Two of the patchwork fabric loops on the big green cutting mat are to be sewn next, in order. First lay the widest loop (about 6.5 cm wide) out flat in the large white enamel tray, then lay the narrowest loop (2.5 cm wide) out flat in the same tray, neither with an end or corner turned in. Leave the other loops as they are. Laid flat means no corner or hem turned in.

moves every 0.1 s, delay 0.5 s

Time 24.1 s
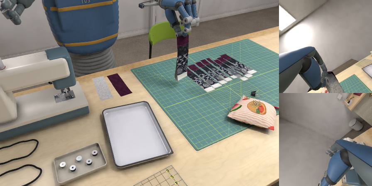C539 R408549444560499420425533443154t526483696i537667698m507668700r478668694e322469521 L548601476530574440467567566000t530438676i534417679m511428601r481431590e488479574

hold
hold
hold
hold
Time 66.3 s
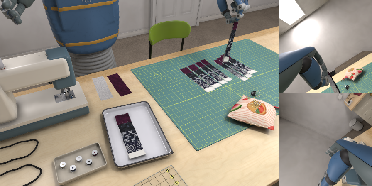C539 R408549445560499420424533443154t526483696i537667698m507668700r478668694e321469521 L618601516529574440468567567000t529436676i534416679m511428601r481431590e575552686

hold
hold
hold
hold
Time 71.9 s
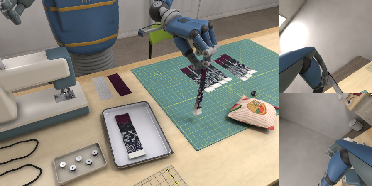C539 R408549444560499420424533444154t526483696i537667698m507668700r478668694e322469521 L555604413545574451464566566000t529436676i534416679m511428601r481431590e541531571

L481496470
L485496477
L491495485497500498500
L495495491
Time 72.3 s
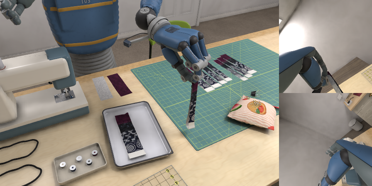C539 R408549444560499420424533444154t526483696i537667699m507668700r478668694e322469521 L542605392548575454463565567000t529436676i534416679m511428601r481431590e516542552

L499495497
hold
L502496503498500499500
hold
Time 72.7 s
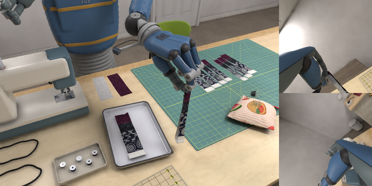C539 R408549444560499420424533444154t526483696i537667698m507668700r478668694e322469521 L536605383549574455463565567000t529436676i534416679m511428601r481431590e501551545

hold
hold
hold
hold
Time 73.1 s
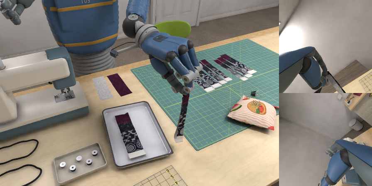C539 R408549444560499420425533443154t526483696i537667698m507668700r478668694e322469521 L535604381550573453464566565000t529436676i534416679m511428601r481431590e498553544

hold
hold
hold
hold
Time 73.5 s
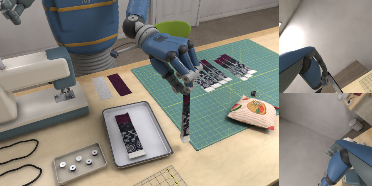C539 R408549444560499420425533443154t526483696i537667698m507668700r478668694e322469521 L535604381550573453464567565000t529436676i534416679m511428601r481431590e498553544

hold
hold
hold
hold
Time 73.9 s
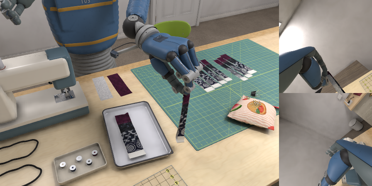C539 R408549444560499420425533443154t526483696i537667698m507668700r478668694e322469521 L535604381550572453464567565000t529436676i534416679m511428601r481431590e498553544

hold
hold
hold
hold
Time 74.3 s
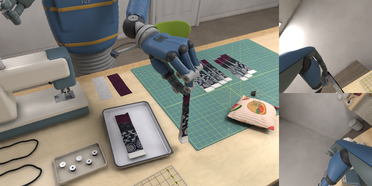C539 R408549444560499420425533443154t526483696i537667698m507668700r478668694e322469521 L535604381550572453464567565000t529436676i534416679m511428601r481431590e498553544

hold
hold
hold
hold
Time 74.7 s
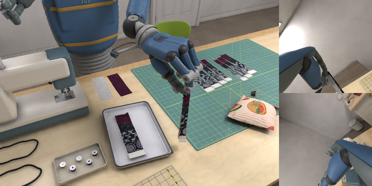C539 R408549444560499420425533443154t526483696i537667698m507668700r478668694e322469521 L535604381550572453464567565000t529436676i534416679m511428601r481431590e498553544

hold
hold
hold
hold
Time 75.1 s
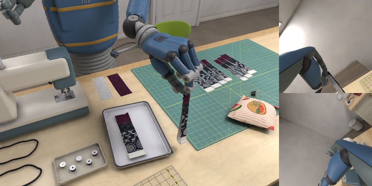C539 R408549444560499420425533443154t526483696i537667699m507668700r478668694e322469521 L535604381550572453464567565000t529436676i534416679m511428601r481431590e498553544

hold
L500498505
hold
hold
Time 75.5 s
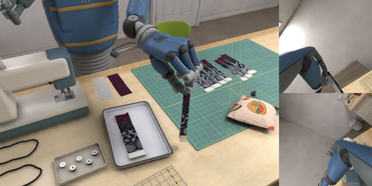C539 R408549444560499420425533443154t526483696i537667698m507668700r478668694e322469521 L535604381550572453464567565000t529436676i534416679m511428601r481431590e498553544

hold
hold
hold
hold
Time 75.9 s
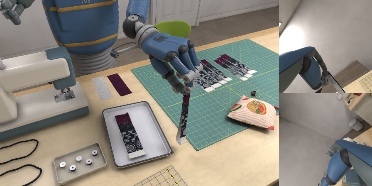C539 R408549444560499420425533443154t526483696i537667698m507668700r478668694e322469521 L535604381550572453464567565000t529436676i534416679m511428601r481431590e498553544

hold
hold
hold
hold
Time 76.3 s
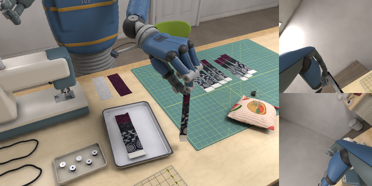C539 R408549444560499420425533443154t526483696i537667698m507668700r478668694e322469521 L535604381550572453464567565000t529436676i534416679m511428601r481431590e498553544

hold
hold
hold
hold
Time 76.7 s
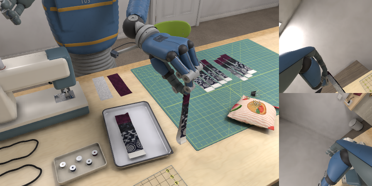C539 R408549444560499420425533443154t526483696i537667698m507668700r478668694e322469521 L535604381550572453464567565000t529436676i534416679m511428601r481431590e498553544

hold
hold
hold
hold
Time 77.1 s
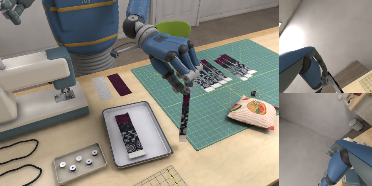C539 R408549444560499420425533443154t526483696i537667698m507668700r478668694e322469521 L535604381550572453464567565000t529436676i534416679m511428601r481431590e498553544

hold
hold
hold
hold
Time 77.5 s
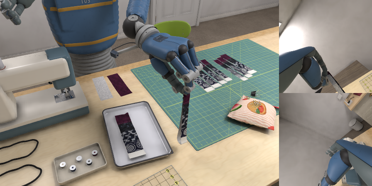C539 R408549444560499420425533443154t526483696i537667699m507668700r478668694e322469521 L535604381550572453464567565000t529436676i534416679m511428601r481431590e498553544

hold
hold
hold
hold
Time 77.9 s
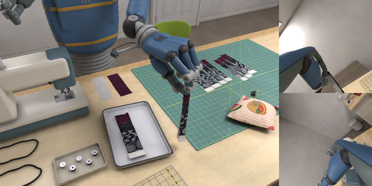C539 R408549444560499420425533443154t526483696i537667698m507668700r478668694e322469521 L535604381550572453464567565000t529436676i534416679m511428601r481431590e498553544

hold
hold
hold
hold
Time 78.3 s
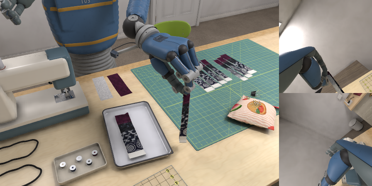C539 R408549444560499420425533443154t526483696i537667698m507668700r478668694e322469521 L535604381550572453464567565000t529436676i534416679m511428601r481431590e498553544

hold
hold
hold
hold
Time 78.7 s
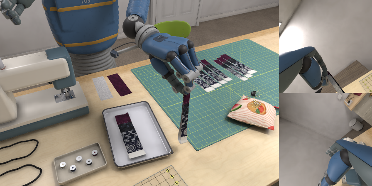C539 R408549444560499420425533443154t526483696i537667698m507668700r478668694e322469521 L535604381550572453464567565000t529436676i534416679m511428601r481431590e498553544

hold
hold
hold
hold
hold
